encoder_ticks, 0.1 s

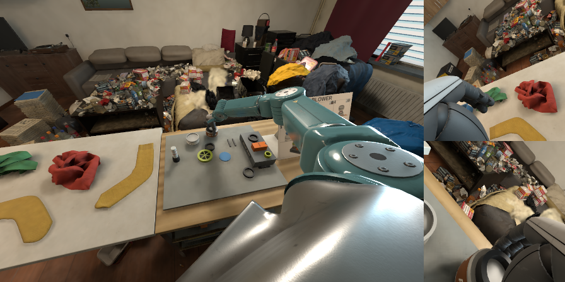R joints 77 55 -101 65 60 -35 52, 586 -479 56, 0 0 -100, 94 -34 0, 62, tips 15 10 124, 21 86 125, 4 87 125. L joints 125 50 -73 100 89 -103 50, 449 250 527, 0 0 -100, -100 0 0, 96, tips 15 12 123, 21 -106 124, 4 -106 125. Torso joints 385. Head -42 45. Camera 104 -54 595, 53 -47 -70, -67 -75 0
2928,2675,901,2782,2729,1650,2636,62,15,10,124,21,86,125,4,87,125,3471,2615,1222,3191,3055,872,2615,96,15,12,123,21,-106,124,4,-106,125,385,1573,2555

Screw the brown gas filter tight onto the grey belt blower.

2928,2682,902,2787,2735,1658,2627,47,17,43,118,20,63,122,4,72,123,3472,2615,1222,3191,3055,872,2616,96,15,12,123,21,-106,124,4,-106,125,385,1574,2555
